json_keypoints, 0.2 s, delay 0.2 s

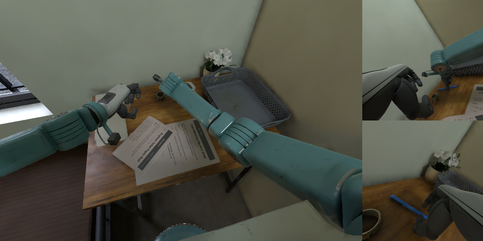R 666 -162 12, 25 12 -96, 43 -90 0, 11, tips 18 28 106, 17 65 107, 6 43 74. L 540 24 160, 34 -46 -82, -74 41 -53, 16, tips 17 -25 106, 17 -68 108, 6 -44 74. Camera 161 -19 550, 58 -15 -80, -26 -97 0
{"right": {"points": [636.5, -176.4, 127.2, 659.6, -148.4, 11.8, 672.8, -176.5, 11.8], "thumb": [17.6, 28.3, 106.3], "index": [17.5, 65.1, 107.5], "middle": [6.4, 43.4, 74.0]}, "left": {"points": [499.5, 78.4, 258.9, 526.5, 31.0, 150.6, 553.0, 16.5, 169.4], "thumb": [17.1, -25.4, 106.3], "index": [17.2, -68.4, 107.6], "middle": [6.3, -43.5, 74.2]}}

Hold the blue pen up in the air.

{"right": {"points": [640.4, -174.6, 113.2, 663.6, -146.4, -2.2, 677.0, -174.8, -2.1], "thumb": [17.4, 27.8, 106.1], "index": [17.0, 65.2, 107.5], "middle": [5.5, 43.4, 74.6]}, "left": {"points": [499.4, 78.4, 259.0, 526.3, 31.0, 150.6, 553.0, 16.4, 169.6], "thumb": [16.9, -25.0, 105.5], "index": [17.0, -68.8, 108.1], "middle": [6.2, -43.5, 73.5]}}
